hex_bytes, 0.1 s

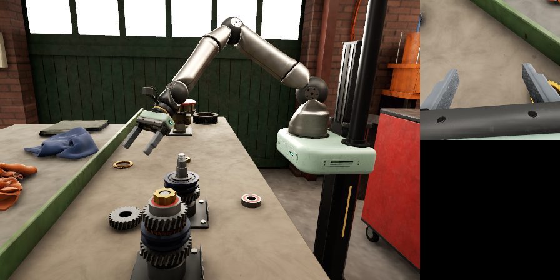R -209 243 786, -45 65 -61, -80 0 60, 82. Base. Camera 328, 0 27 96, 100 -2 0

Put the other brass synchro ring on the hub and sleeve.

7B292A8037A480E84D417800800800
